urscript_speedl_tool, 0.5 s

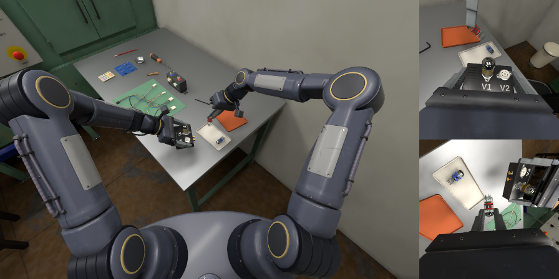R 7 591 521, -55 83 3, -79 -51 -35, 20. L -98 632 447, 76 63 16, 20 0 -98, 100. Camera 736, 0 83 56, 100 0 0

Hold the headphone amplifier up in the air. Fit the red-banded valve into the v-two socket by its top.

speedl(in_tool([0.027, 0.040, -0.045, -0.17, -0.20, -0.67]), a=5) # right
rq_move(255) # right
speedl(in_tool([0.041, 0.001, 0.024, -0.12, 0.00, 0.10]), a=5) # left
rq_move(47) # left
